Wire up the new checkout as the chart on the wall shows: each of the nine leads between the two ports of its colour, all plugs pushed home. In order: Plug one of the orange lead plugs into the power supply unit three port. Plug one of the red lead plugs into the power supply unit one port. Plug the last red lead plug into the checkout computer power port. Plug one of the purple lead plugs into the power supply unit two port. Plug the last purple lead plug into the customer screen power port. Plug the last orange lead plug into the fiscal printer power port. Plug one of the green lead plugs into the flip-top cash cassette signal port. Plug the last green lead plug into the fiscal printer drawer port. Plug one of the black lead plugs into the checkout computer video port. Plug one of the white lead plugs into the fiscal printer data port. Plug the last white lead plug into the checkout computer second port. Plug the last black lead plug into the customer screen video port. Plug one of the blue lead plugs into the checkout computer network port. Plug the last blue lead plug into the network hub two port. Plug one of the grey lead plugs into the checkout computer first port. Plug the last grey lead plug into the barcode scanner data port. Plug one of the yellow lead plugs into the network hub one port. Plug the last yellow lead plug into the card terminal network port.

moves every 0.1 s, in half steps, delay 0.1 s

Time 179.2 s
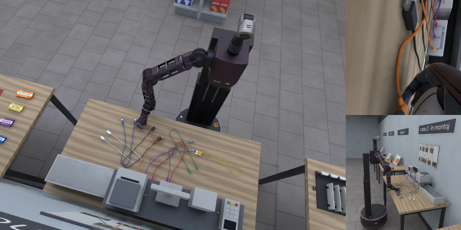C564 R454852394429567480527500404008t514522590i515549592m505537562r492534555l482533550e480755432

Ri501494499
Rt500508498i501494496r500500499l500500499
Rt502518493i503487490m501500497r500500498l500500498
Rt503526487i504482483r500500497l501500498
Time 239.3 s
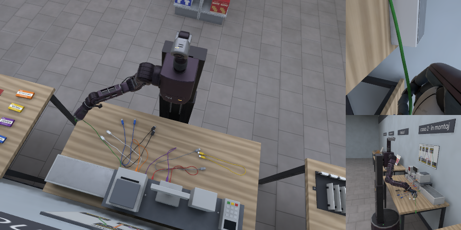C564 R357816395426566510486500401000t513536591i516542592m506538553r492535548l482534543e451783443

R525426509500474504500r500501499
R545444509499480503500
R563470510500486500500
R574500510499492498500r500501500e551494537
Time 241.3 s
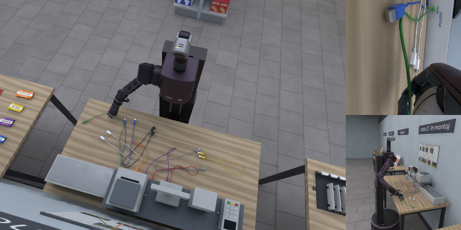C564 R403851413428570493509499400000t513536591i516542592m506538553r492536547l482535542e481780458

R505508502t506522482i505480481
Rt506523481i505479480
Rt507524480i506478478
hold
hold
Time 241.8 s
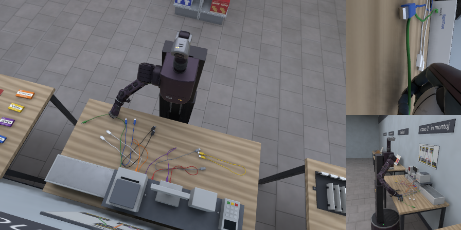C564 R403852413428569493509499400000t513536591i516542592m506538553r492536547l482535542e481781457

hold
R501500497
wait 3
Rt506523481i505479479
Rt504514490i503488489m500500502r500499501l500500501
Rt501493500i499509499m500499506r500499502l501499503
Rt499476502i497524501m499500507r500498507l501498506
Rt499473503i496528502r500499505l500499504
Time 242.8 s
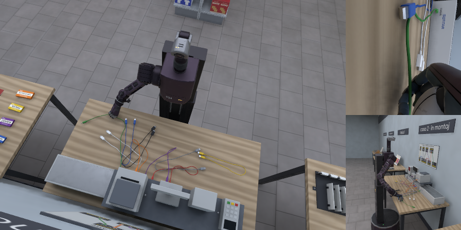C564 R403852413428569493509499400000t513531591i515549591m506537558r492535550l482534545e481781457

Rt499479502i497521501m500500505l500499502
Rt500489499r500500502l500500501
Rl500500501
Ri500501500
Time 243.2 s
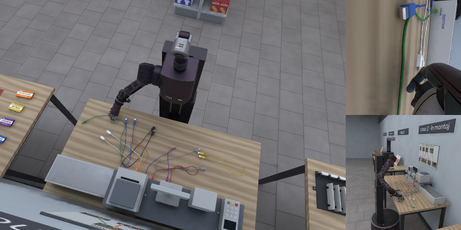C564 R403852413428569493509499400032t513509592i513570592m506537563r492534554l482533548e481781457

Rr500500501l500500501
Rl500500501
hold
R506494498r500499501l500500501
R523474499
R542452501e519454553
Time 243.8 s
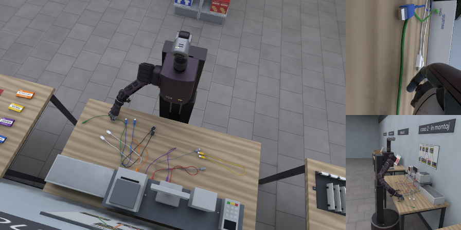C564 R405850413429570493509499400033t513508592i513570592m506537563r492534555l482533550e483779459

R554430503
R554418505
R540422502
R523436499
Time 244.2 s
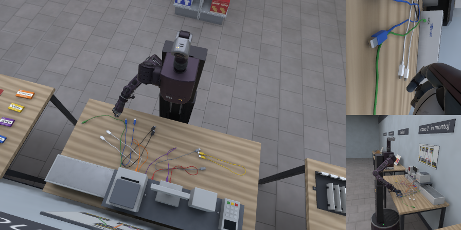C564 R415835414428570493509500400033t513508592i513570592m506537563r492533556l482533550e484764474

R509462496
hold
hold
R502498495
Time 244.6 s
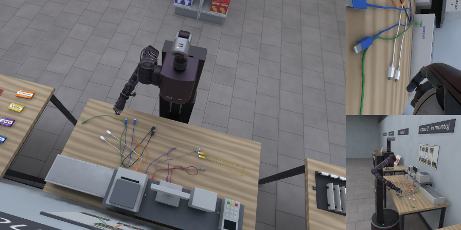C564 R416831414429570493509499400033t513508592i513570592m506537563r492533556l482533550e479757478

hold
hold
B499497500
B494490500
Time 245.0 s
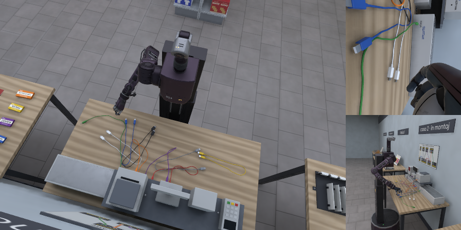C564 R416831414428569493509499400033t513508592i513570592m506537563r492533556l482533550e479757478

B488479500
B483468500
B478458500
B474451500
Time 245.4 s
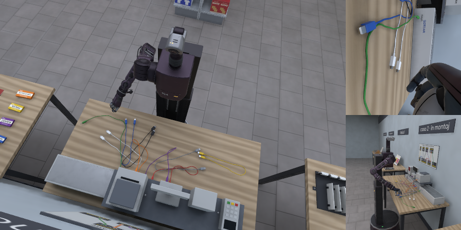C564 R405831424428569493509500400033t513508592i513570592m506537563r492533556l482533550e468758488

B471445500
B470444500
B470443500
B472447500
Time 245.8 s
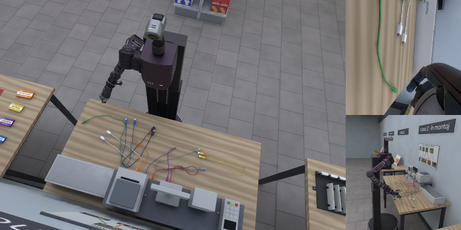C564 R384831442429570493509499400033t513508592i513570592m506537563r492533556l482533550e448758505

B474450500
B477458500
B482467499
B488478499
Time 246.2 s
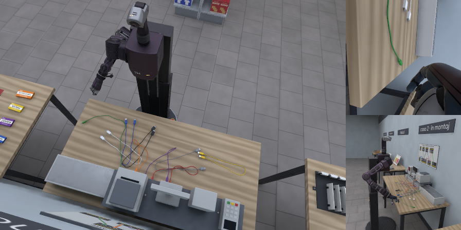C564 R368831456429570493509499400033t513508592i513570592m506537563r492533556l482533550e432757519

B494489500
hold
hold
hold
